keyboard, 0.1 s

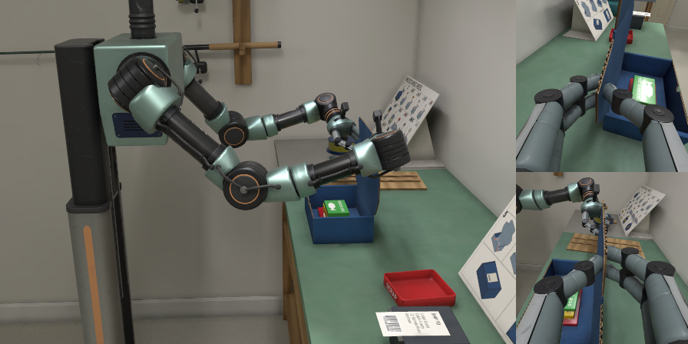R 278 403 1429, 2 21 98, 99 -17 1, 0, tips 0 -5 145, 12 10 147, -12 8 146. L 278 487 1685, 27 34 -90, -96 2 -28, 0, tips 0 8 145, 12 -6 147, -12 -8 146. Base. Camera 664, -1 31 95, 100 2 0

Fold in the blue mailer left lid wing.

R> a3 l5 L> a1
